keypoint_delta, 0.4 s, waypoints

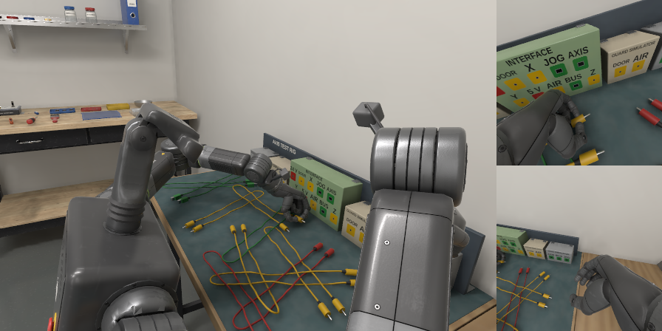R 222 260 400, -14 88 46, 95 0 30, 25, tips 15 27 124, 21 66 125, 4 67 125, -12 68 122, -28 69 109. L 173 520 880, 21 93 -32, -84 0 -55, 1, tips 17 -35 105, 18 -59 108, 6 -44 64, -9 -41 57, -21 -41 52. Base. Camera 531, 1 35 94, 100 -2 0

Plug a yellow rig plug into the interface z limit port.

R500500501504500500495500497t500500500i500500500m500499499r500500500l500500500 L489451472538500530519500536t502488494i503514491m500500499r499498499l500500499 B500500500
